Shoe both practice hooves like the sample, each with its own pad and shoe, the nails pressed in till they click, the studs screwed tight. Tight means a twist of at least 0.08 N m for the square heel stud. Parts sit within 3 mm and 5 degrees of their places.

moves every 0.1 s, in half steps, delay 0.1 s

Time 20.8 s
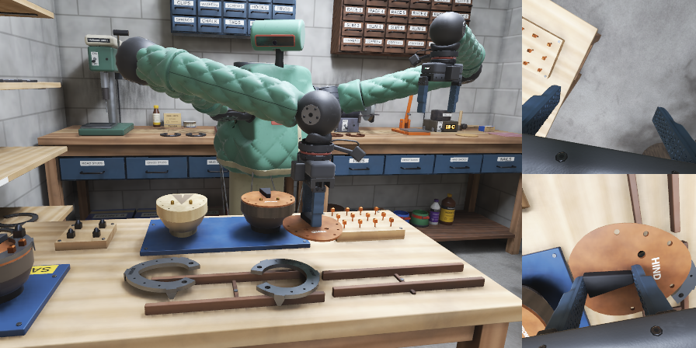C514 R522569431500600500516500401053e414489500 L624519513500600500590500543110e692482619

R399476512e433510528
R400476514e434512529
R399474512e436512531
R399474512e440512532
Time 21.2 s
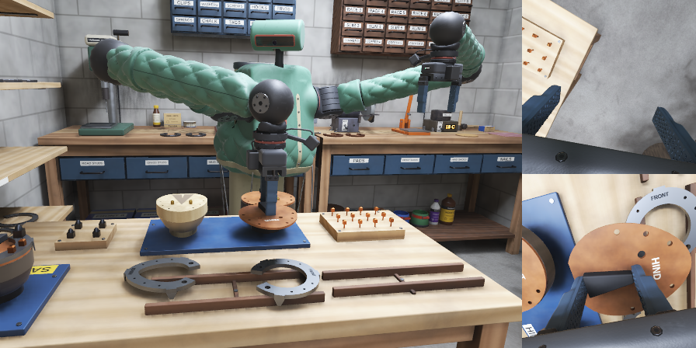C514 R499565433500600500516500401053e396490509 L624519513500600500590500543110e692482619

R398474513e438514537
R400476514502500501500e443518535
R407478510e451516533
R420480511
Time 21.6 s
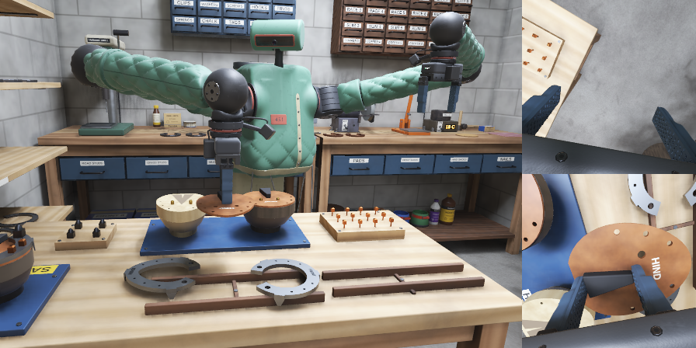C514 R477560435500600501516501401053e380494519 L624519513500600500590500543110e692482619

R442484508
R462488507
R483492505
R497494503
